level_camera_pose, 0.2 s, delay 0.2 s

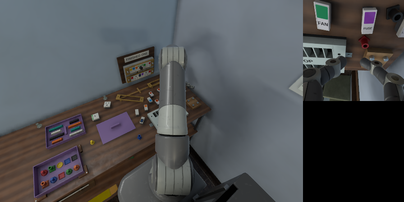R 205 757 700, 29 90 -33, 81 -5 58, 28, tips 0 -27 176, 30 124 157, 0 24 178, -30 123 158. Base. Camera 843, 0 76 64, 100 0 0
R551689425529590467581495558028t500500500i500500500m500500500r500500500 B500500500

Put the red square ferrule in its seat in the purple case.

R558695430523589461591494540028r500503497
